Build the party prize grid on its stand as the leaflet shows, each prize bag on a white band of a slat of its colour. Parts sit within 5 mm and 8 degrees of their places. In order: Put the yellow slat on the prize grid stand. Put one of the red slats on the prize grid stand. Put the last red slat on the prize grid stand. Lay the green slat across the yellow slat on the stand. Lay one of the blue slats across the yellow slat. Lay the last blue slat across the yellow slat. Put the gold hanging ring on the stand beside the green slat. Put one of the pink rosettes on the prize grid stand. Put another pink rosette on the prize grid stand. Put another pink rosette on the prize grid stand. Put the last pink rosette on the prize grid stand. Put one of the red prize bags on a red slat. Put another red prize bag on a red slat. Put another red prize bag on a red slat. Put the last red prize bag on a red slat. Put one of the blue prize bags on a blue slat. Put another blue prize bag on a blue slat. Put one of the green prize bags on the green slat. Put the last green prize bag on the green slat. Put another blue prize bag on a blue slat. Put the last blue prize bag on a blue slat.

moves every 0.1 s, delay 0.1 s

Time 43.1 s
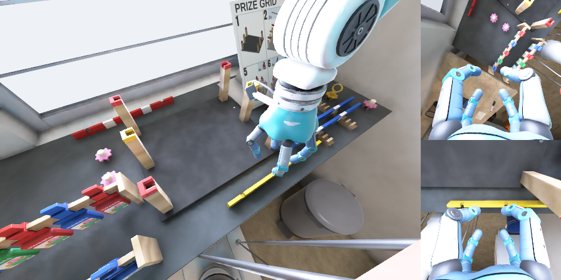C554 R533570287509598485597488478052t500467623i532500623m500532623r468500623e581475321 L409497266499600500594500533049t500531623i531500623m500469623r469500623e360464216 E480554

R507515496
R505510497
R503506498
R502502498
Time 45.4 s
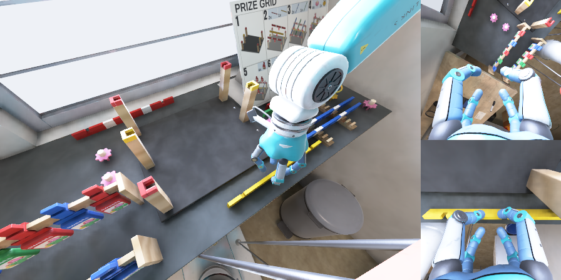C554 R537585287510598483597486479033t500478623i524500623m500524623r476500623e582484320 L409497266499600500594500533049t500531623i531500623m500469623r469500623e360464216 E480554

R501509500t500505500i495500500m500495500r505500500
R500506499t500505500i495500500m500495500r505500500e496503500
R500504499t500505500i495500500m500495500r505500500
Rt500505500i495500500m500495500r505500500
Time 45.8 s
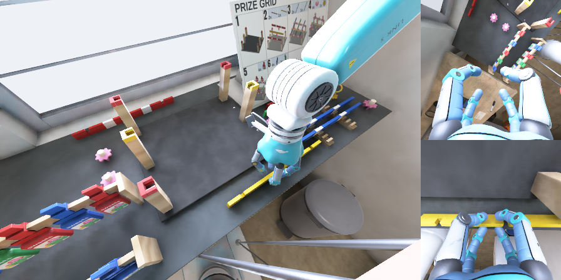C554 R537588287510598483597486479021t500484623i518500623m500518623r482500623e581487319 L409497266499600500594500533049t500531623i531500623m500469623r469500623e360464216 E480554

R500500500t500505500i495500500m500494500r506500500
Rt500505500i494500500m500494500r506500500
Rt500500499i494500500m500499500r501500500
Ri496500499m500500499r500500499
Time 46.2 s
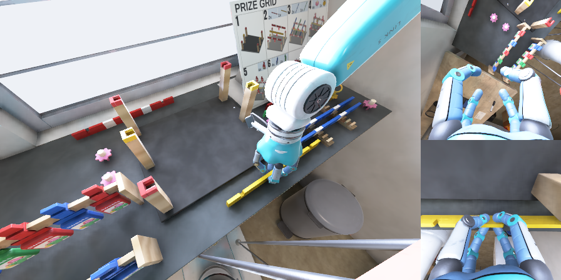C554 R537589287510598483597486479013t500488624i513500624m500514624r486500624e580487319 L409497266499600500594500533049t500531623i531500623m500469623r469500623e360464216 E480554

Rt500509495i489500494m500486493r513500493
Rt500517491i480500486m500476486r524500486
Rt500521487i473500479m500470479r530500479
Rt500520488i474500480m500472480r528500480
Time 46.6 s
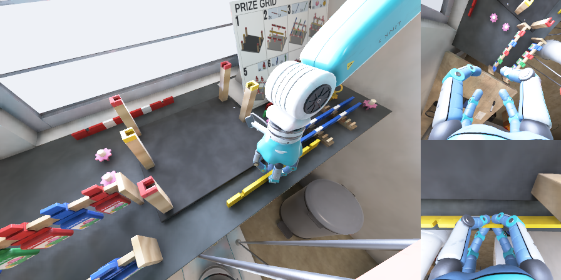C554 R537589287510598483597486479009t500490622i511500623m500512623r488500623e580487319 L409497266499600500594500533049t500531623i531500623m500469623r469500623e360464216 E480554

Ri474500481
R500497499t500519488r527500481
R500489499
R500479500
